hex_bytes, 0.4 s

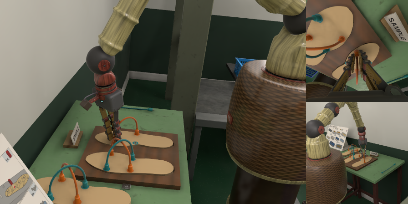R -78 535 910, 17 97 17, -72 1 69, 12. Camera 589, 4 41 91, 100 -9 0

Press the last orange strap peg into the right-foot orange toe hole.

8047F785E800800800FFD
